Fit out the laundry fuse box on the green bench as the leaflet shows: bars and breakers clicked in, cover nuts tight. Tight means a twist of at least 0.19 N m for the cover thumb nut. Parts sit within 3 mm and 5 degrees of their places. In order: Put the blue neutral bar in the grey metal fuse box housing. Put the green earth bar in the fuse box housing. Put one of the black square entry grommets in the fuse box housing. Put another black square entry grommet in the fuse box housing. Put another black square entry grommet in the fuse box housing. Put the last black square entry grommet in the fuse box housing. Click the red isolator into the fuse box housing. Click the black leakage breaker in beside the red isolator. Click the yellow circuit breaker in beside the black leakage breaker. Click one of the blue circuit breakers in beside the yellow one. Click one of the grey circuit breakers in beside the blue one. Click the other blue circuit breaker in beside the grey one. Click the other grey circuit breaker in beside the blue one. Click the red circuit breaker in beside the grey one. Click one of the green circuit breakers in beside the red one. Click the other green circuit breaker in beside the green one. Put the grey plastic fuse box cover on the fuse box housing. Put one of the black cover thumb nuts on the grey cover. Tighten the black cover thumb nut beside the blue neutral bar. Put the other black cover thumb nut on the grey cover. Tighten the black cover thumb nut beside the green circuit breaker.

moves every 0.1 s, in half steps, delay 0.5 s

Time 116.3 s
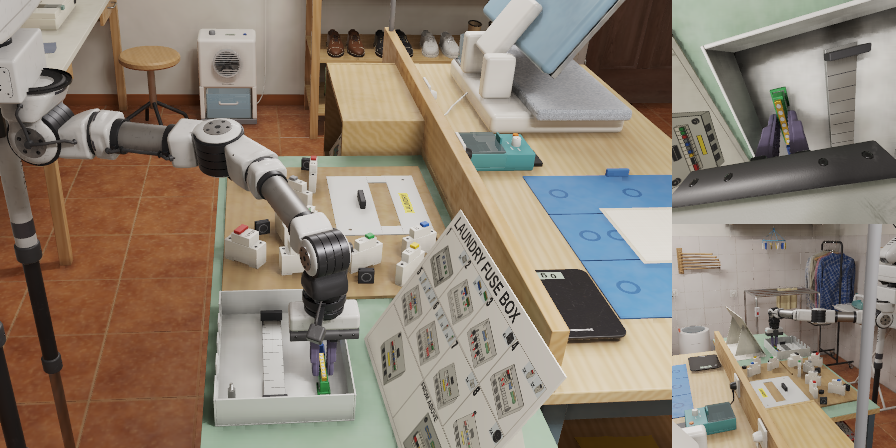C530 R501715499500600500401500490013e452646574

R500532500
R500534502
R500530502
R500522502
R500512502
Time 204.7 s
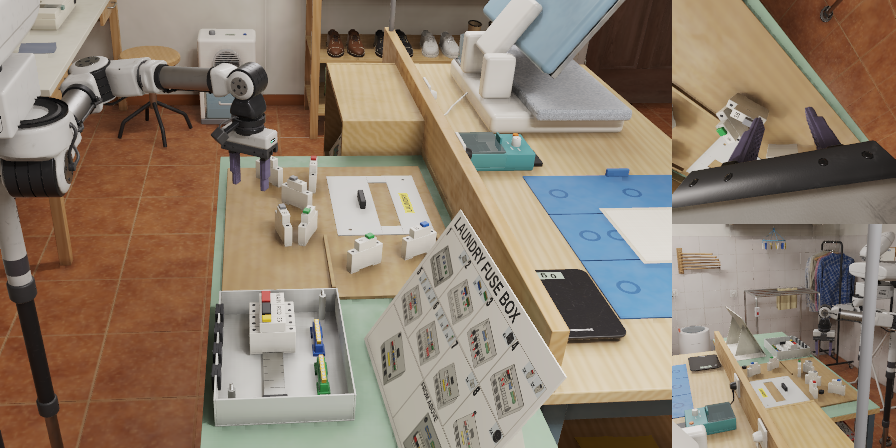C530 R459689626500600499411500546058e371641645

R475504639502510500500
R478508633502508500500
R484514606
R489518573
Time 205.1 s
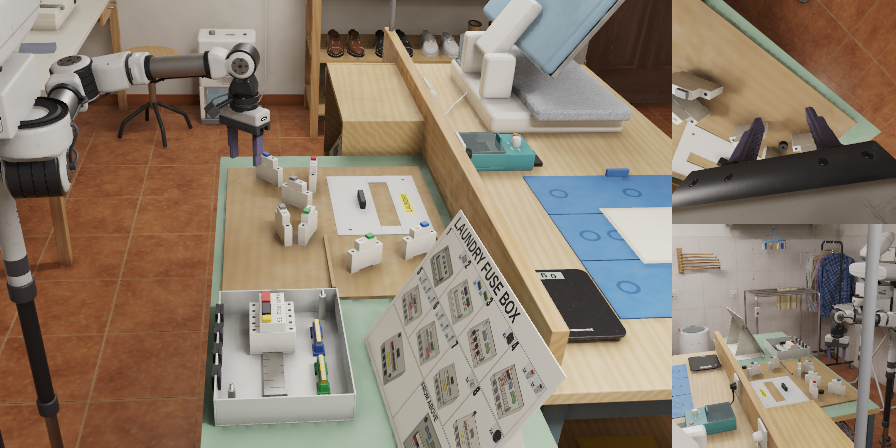C530 R453689655500600499420501560058e364642645

R497514536502502500500
R501506514
hold
hold
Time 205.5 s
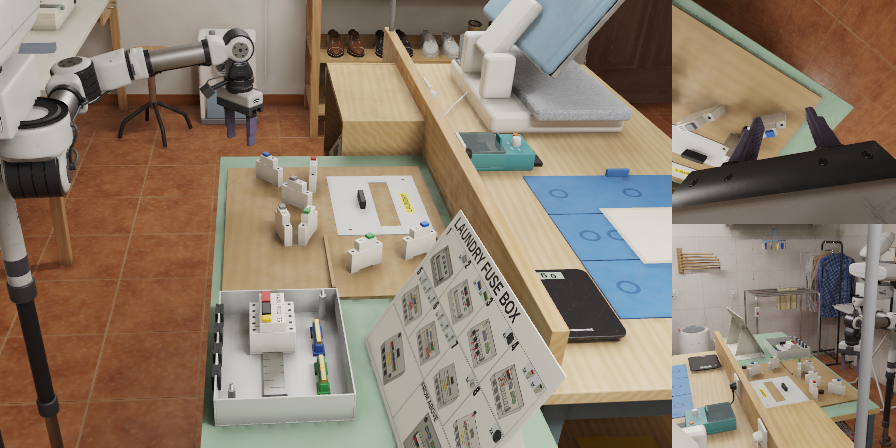C530 R448690682500600499424501565058e366643645

hold
B504498500
B514491500
B527483500
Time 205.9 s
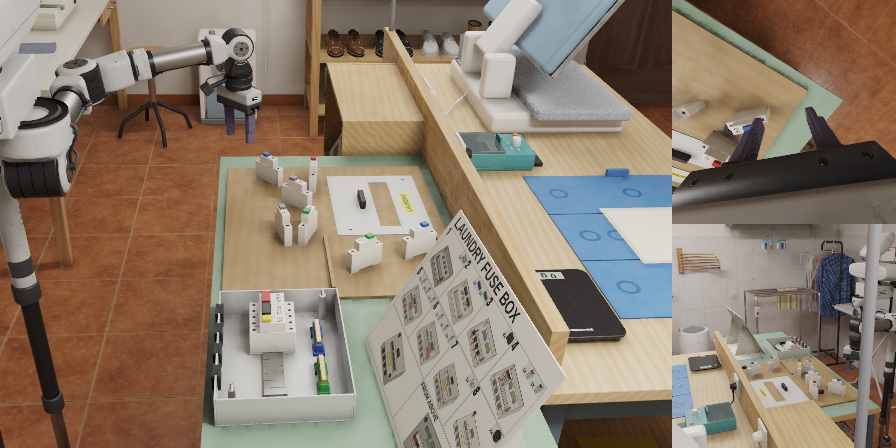C530 R447692687500600500425500566058e367644645

B535477499
B535477499
B527482500
hold
hold
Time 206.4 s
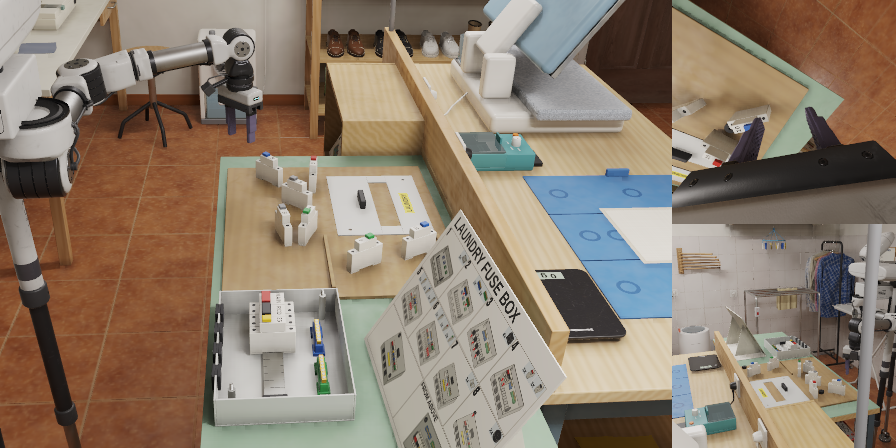C530 R450692685501600500424501566058e373644642

R496498502500500500500
hold
hold
hold
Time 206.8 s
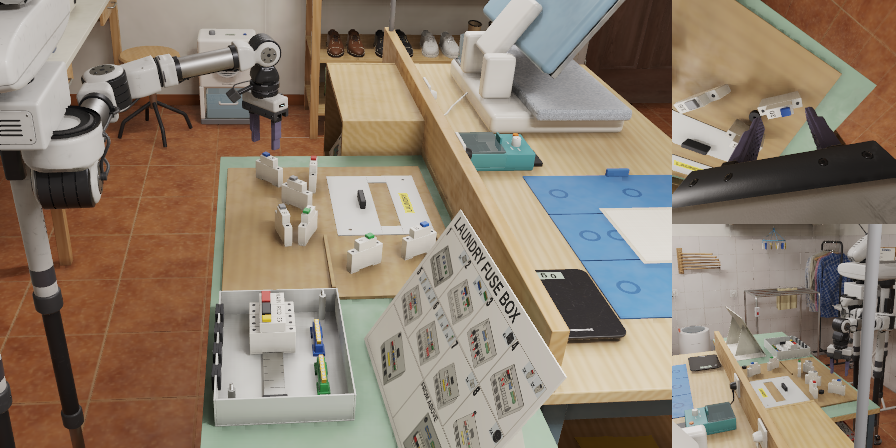C530 R465692677500600500425500566058e385644636

hold
R502516496
R505534491
R505548491
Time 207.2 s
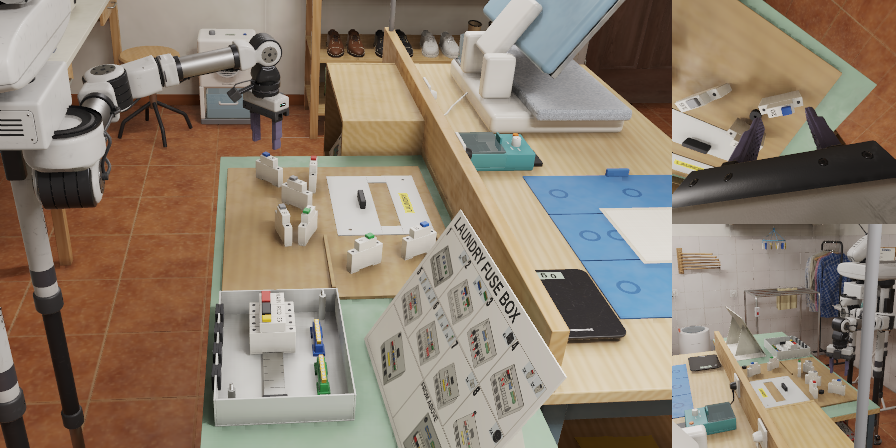C530 R464692678500600500425500566058e385643636

R504546496
R500538500
R500526502
R500514500
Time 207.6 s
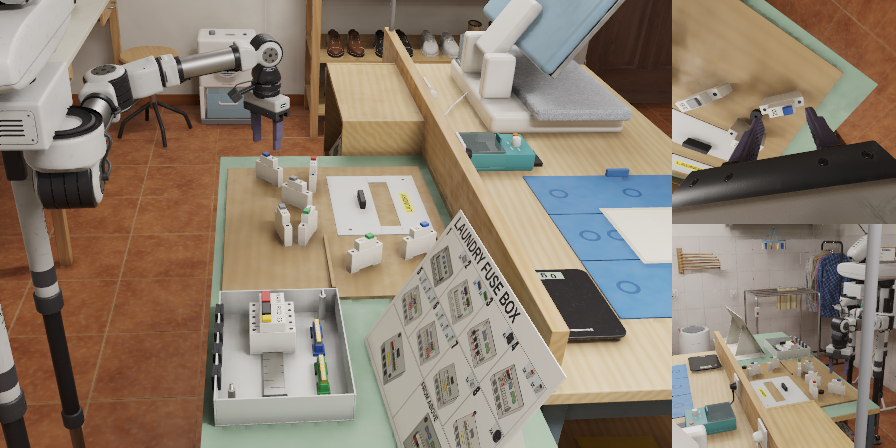C530 R464694677500600500425500566058e384645636

hold
R500502500
hold
hold
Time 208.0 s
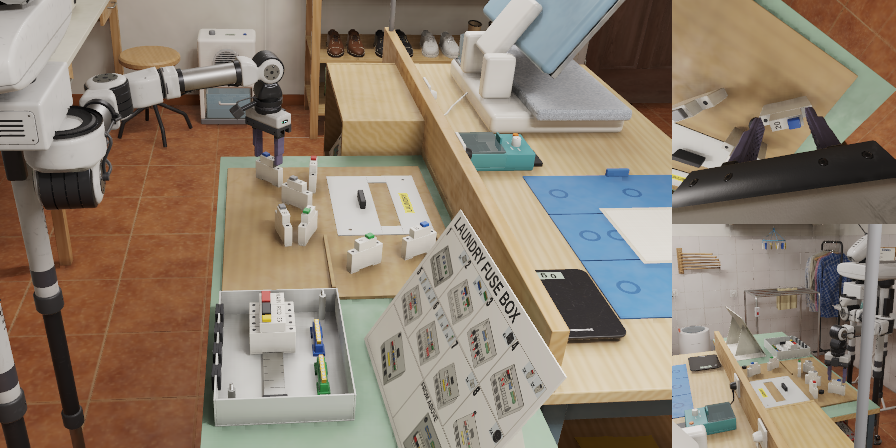C530 R465703677500600500425500566058e384649637

hold
R500500500500500500460
R500500500500500500460
R500500500500500500460
R500500500500500500460
R500500500500500500490
R500500500500500500490
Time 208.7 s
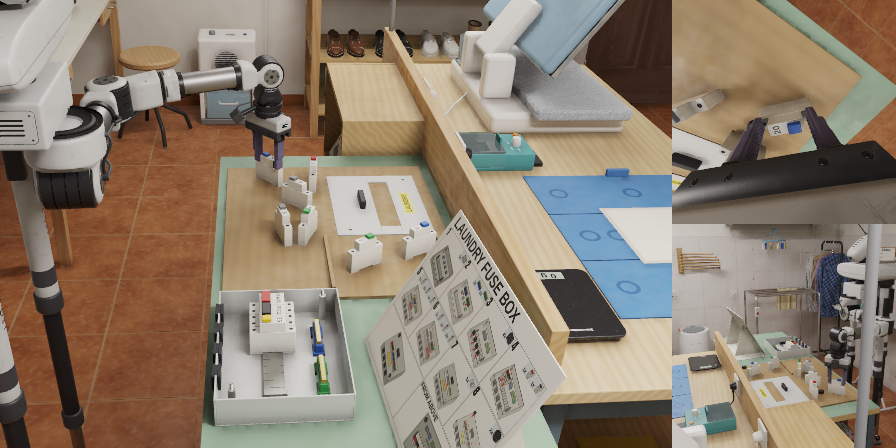C530 R465704677500600500425500566058e384649637

R500500500500500500490
hold
hold
hold
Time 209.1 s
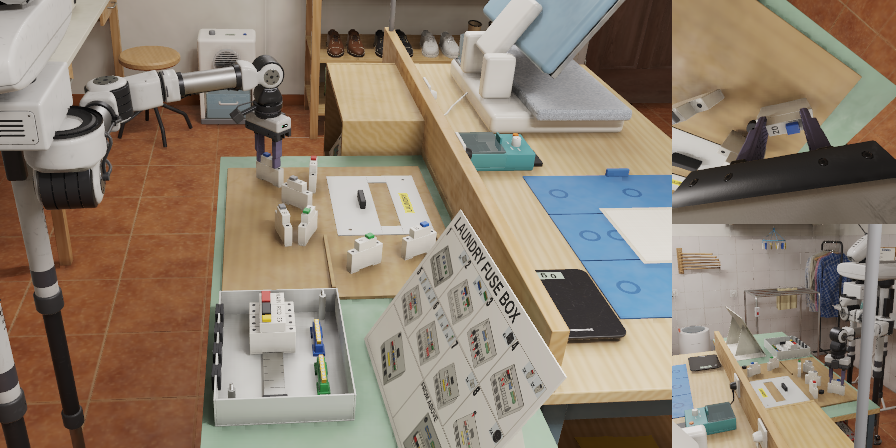C530 R465704677500600500425500566044e384649637

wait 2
R500484500
R500464498
R500430498
R500402498
R501390490
R502400474
R506432439500498500500
R509466407500496500500e473472492
R511490380498492500500e469468491
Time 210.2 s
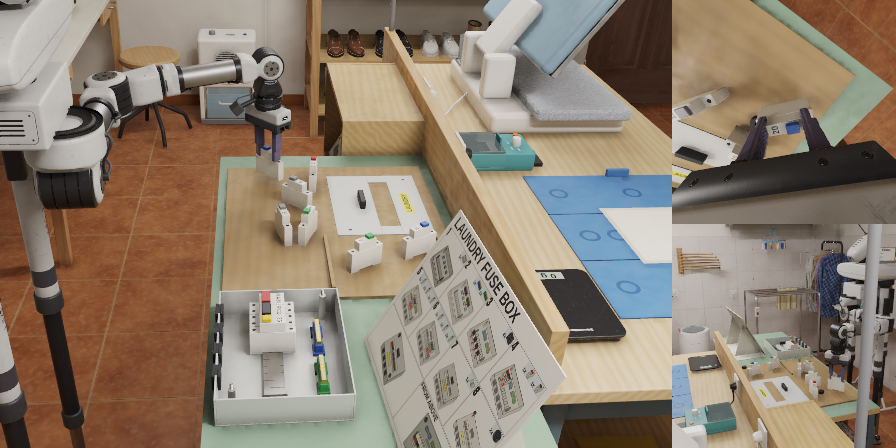C530 R465694677500600500425500566044e385643636

R512500364498490500500e477472492
R511502358498486500500
R513502358498482500500
R513502358498480500500
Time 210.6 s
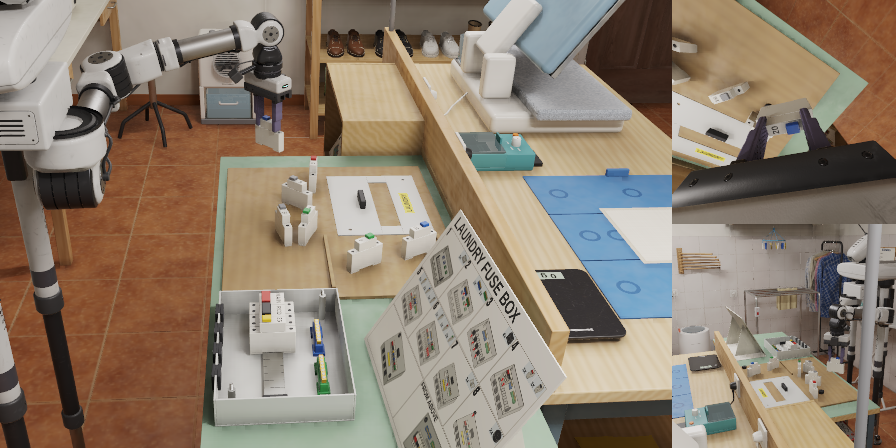C530 R466677668500600501424500565044e382634635

R513502356498476500500
R513502358498474500500
R513502358498472500500
R513502356498470498500e554484497
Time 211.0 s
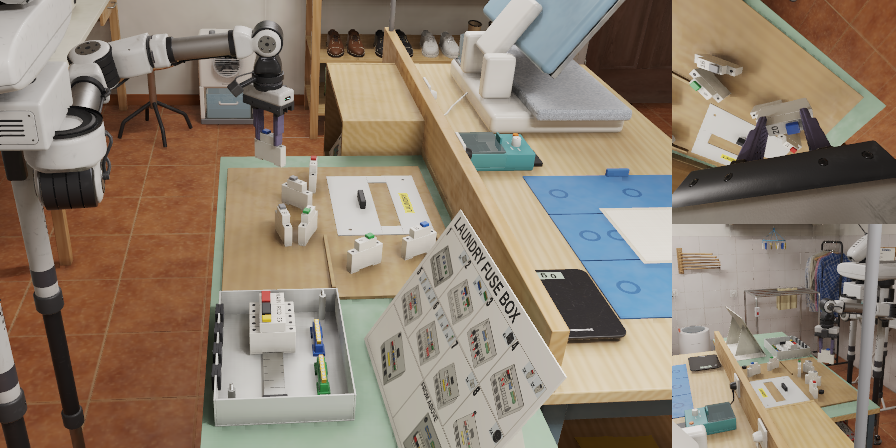C530 R468676640500600501419500558044e379629634

R515500356498470498500
R515500358498470498500
R513500358498470500500
R513502356498472500500e605490482
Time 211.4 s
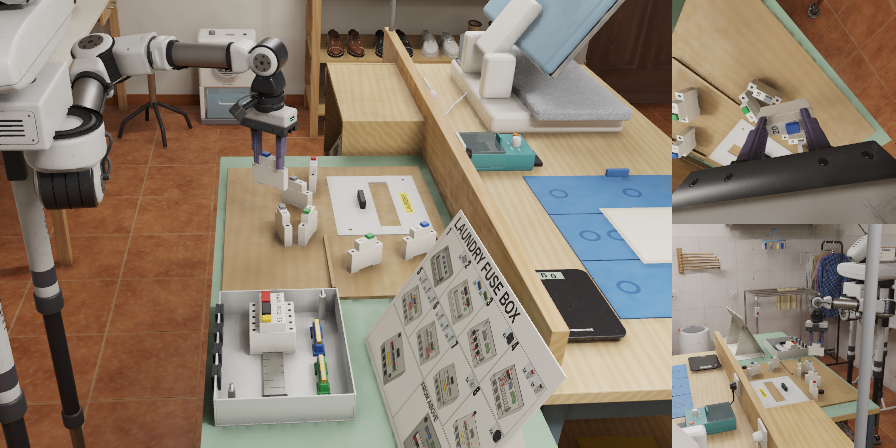C530 R471676611499600501410499543044e385624633

R513500356498472498500e621510479
R515500356498474498500e628512468
R515500358498476498500e630506452
R513500358498480500500e627496436
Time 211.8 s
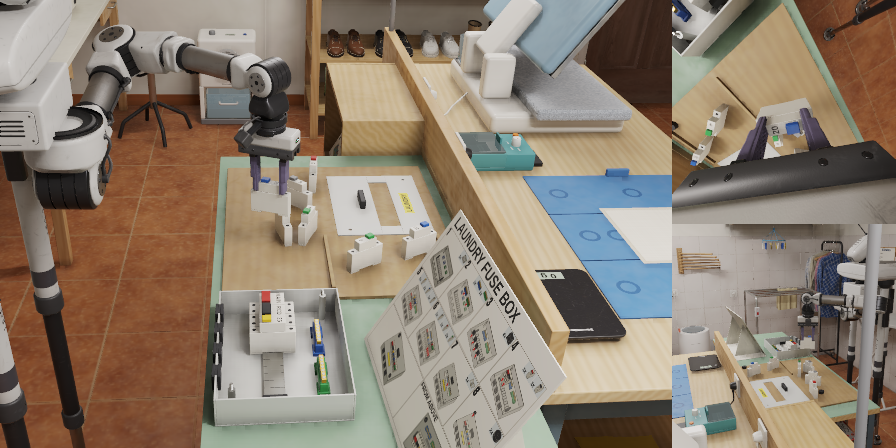C530 R473676582500600501403500523044e401618630

R513500358498484500500e628506426
R513500360498488498500e620504412
R514506366498492498500e604496406
R510526387498494500500
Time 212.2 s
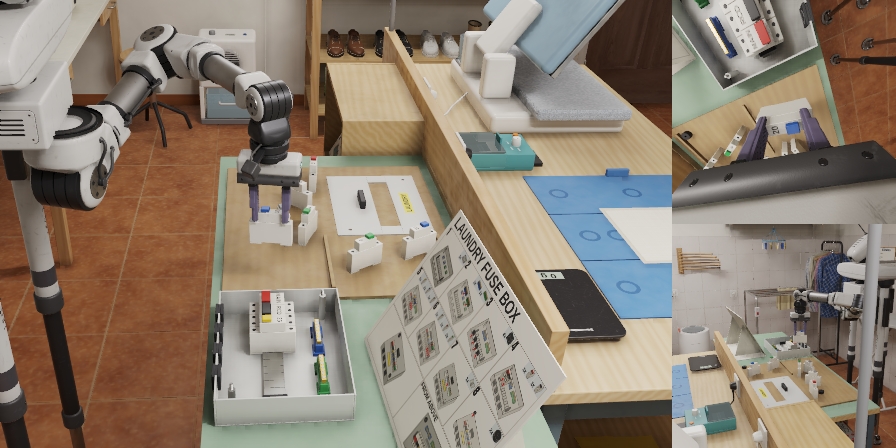C530 R476676552500600501400500504044e427619623

R508550415498496500500
R506578451
R504594480
R502588496
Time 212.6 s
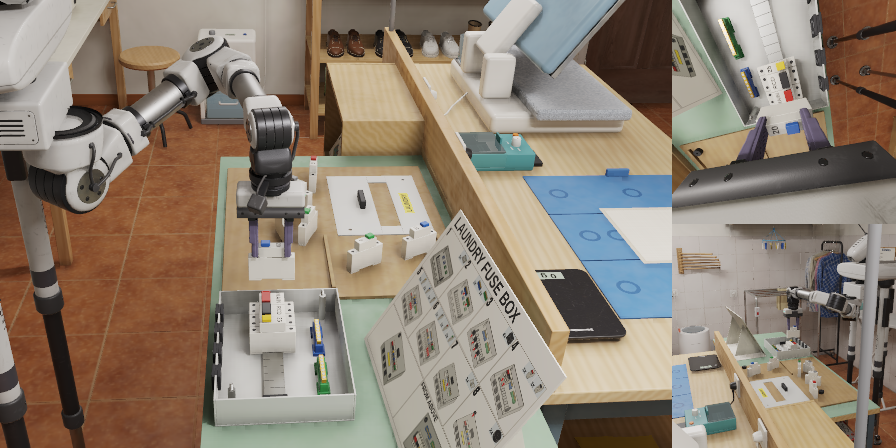C530 R479676523500600500400500493044e451619606

R500568500
R500538500
R500514502
hold
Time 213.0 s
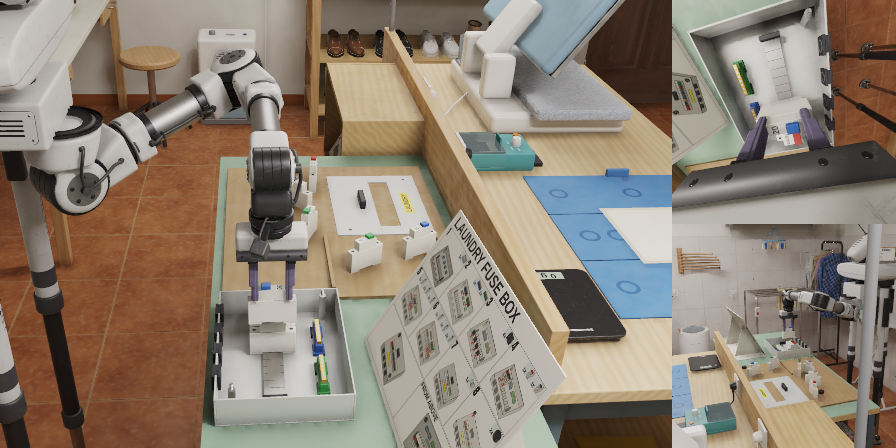C530 R480689508500600500400500490044e461623596

hold
R502500500
hold
R500500500
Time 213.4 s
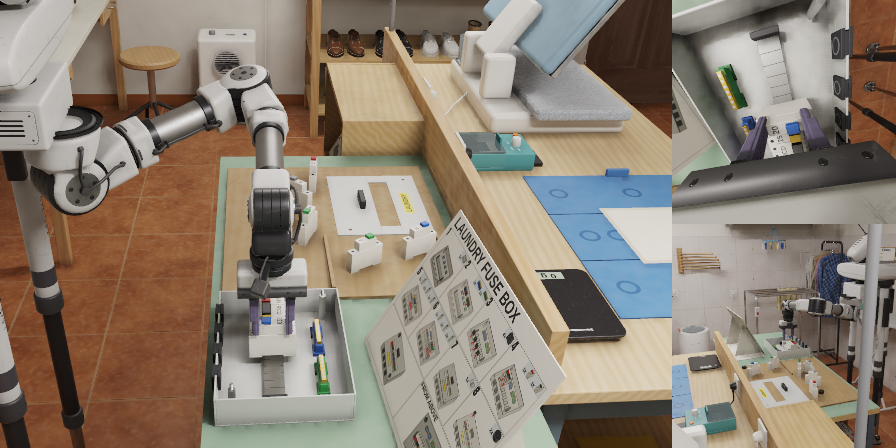C530 R480701508500600500400500490044e463627595

hold
hold
hold
R499502508
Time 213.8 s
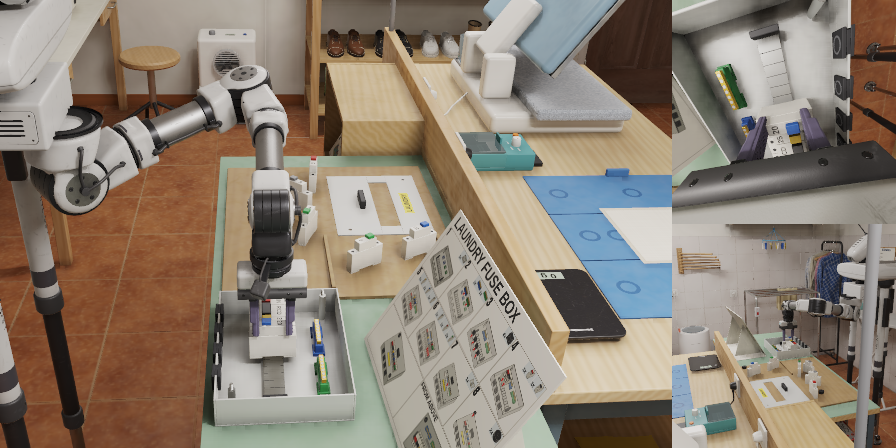C530 R480701508500600500400500490044e463628595

R497506516
R497508514
R499510506
R498510502
R500512502
R500514502
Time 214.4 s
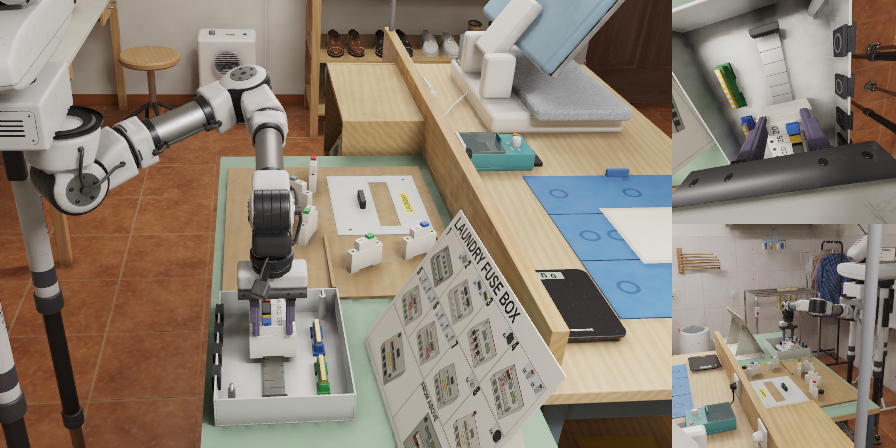C530 R480702509500600500400500490044e462628597

R500518500
R500524500
R500530502
R498530502
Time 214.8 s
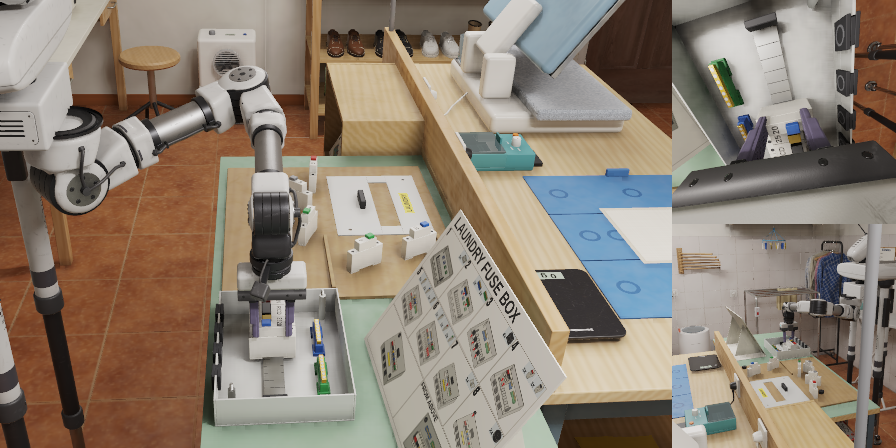C530 R480704510500600500400500490044e462629598

R498528502
R498520502
R498510502
R498500502
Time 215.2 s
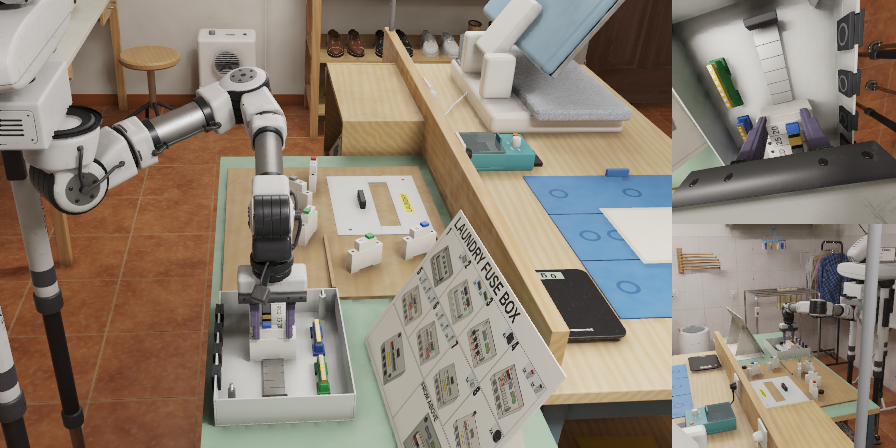C530 R480704510500600500400500490044e462629597

R498492502
hold
hold
hold
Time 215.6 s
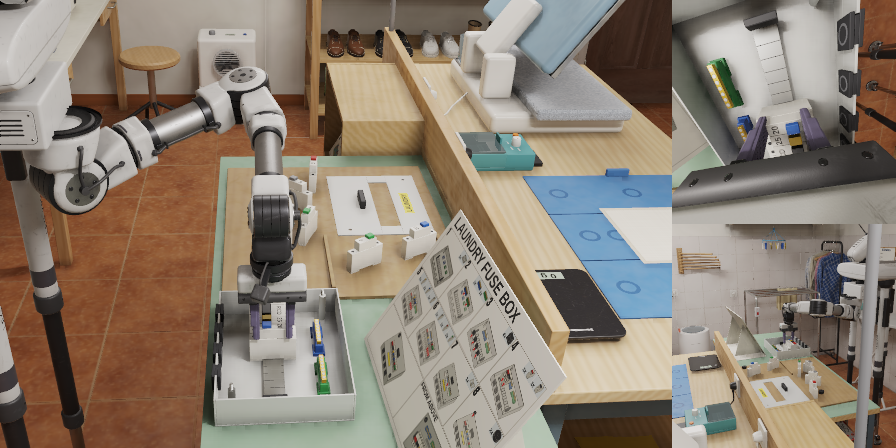C530 R480704510500600500400500490044e462629597

R498492502500500500511
hold
hold
R498494500
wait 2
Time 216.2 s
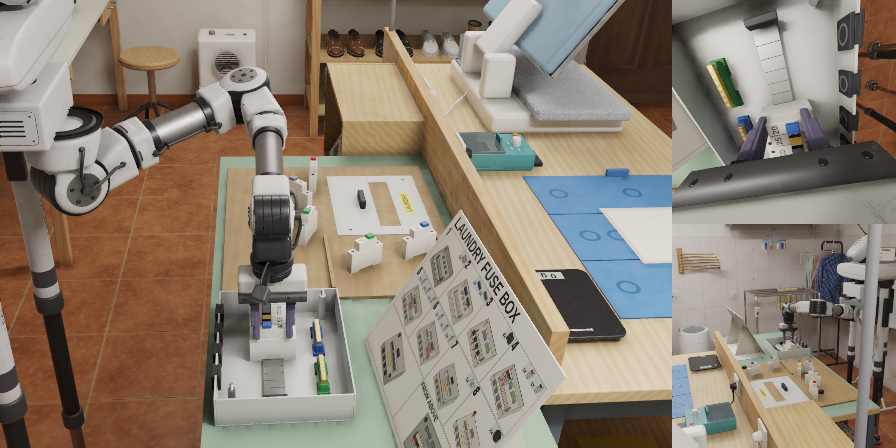C530 R480704510500600500400500490044e462629597

hold
R500486500
R500466502
R499432514500502500500
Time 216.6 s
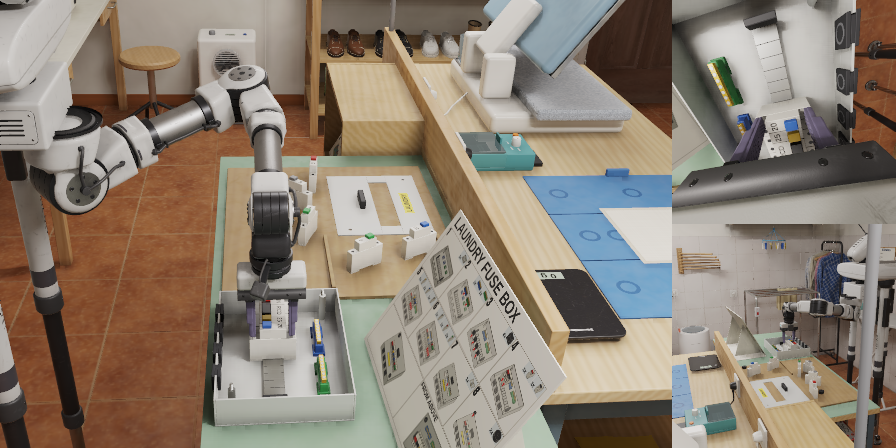C530 R480703510500600500400500490055e462628597

R499410532500508500503
R498416566500520500500
R497440601500532500500
R498470627502544502500
